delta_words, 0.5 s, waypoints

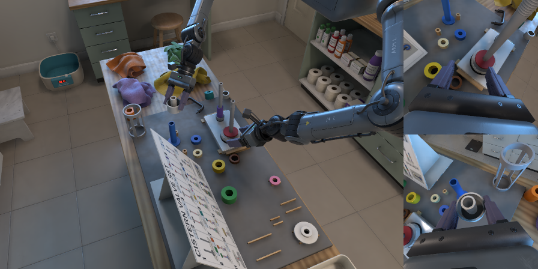R -130 780 896, -36 69 -63, -87 0 50, 56. L 110 815 748, -56 68 47, 64 0 77, 70. Base. Camera 1697, -2 73 68, 100 2 0

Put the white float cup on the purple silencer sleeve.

R right 103 up 107 away 12 tipaway 0 close 10 L left 122 down 4 away 9 tipaway 0 B500500500
